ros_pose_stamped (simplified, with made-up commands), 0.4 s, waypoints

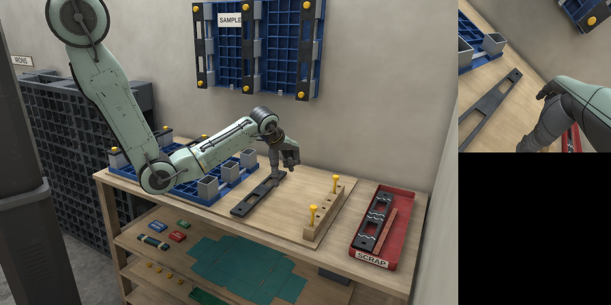R 637 -60 923, 7 -15 -99, 92 38 1, 73, tips 19 -6 149, 20 118 150, 7 52 89, -13 48 79. Base. Camera -75 -790 1447, 51 76 -40, 83 -56 -3
pose: {position: {x: 0.6371, y: -0.0596, z: 0.9233}, orientation: {x: 0.555, y: 0.828, z: -0.042, w: 0.069}}
gripper: {position: 0.0726}
thumb: {thumb_x: 0.0193, thumb_y: -0.0065, thumb_z: 0.1488}
index: {index_x: 0.0197, index_y: 0.1182, index_z: 0.1502}
middle: {middle_x: 0.0075, middle_y: 0.0523, middle_z: 0.0890}
ring: {ring_x: -0.0134, ring_y: 0.0485, ring_z: 0.0795}
base: {forward: 0.0000, left: 0.0000, turn_left: 0.000}

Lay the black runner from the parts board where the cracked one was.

pose: {position: {x: 0.6137, y: 0.0205, z: 0.8853}, orientation: {x: 0.550, y: 0.835, z: -0.001, w: 0.009}}
gripper: {position: 0.0727}
thumb: {thumb_x: 0.0193, thumb_y: -0.0059, thumb_z: 0.1488}
index: {index_x: 0.0196, index_y: 0.1190, index_z: 0.1499}
middle: {middle_x: 0.0074, middle_y: 0.0523, middle_z: 0.0884}
ring: {ring_x: -0.0134, ring_y: 0.0483, ring_z: 0.0790}
base: {forward: 0.0001, left: 0.0000, turn_left: 0.000}
